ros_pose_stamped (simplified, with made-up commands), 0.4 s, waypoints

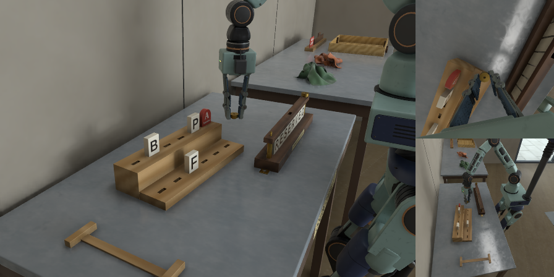R 471 -3 916, 1 -1 -100, -82 -58 0, 26. Base. Camera 84 958 1292, 40 -82 -41, -89 -45 1
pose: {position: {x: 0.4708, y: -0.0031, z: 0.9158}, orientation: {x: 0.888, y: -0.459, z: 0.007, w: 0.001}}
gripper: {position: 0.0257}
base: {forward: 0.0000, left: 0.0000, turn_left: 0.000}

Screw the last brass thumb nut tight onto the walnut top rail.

pose: {position: {x: 0.3903, y: 0.0393, z: 0.9372}, orientation: {x: 0.975, y: -0.223, z: 0.004, w: 0.001}}
gripper: {position: 0.0000}
base: {forward: 0.0001, left: -0.0001, turn_left: 0.000}
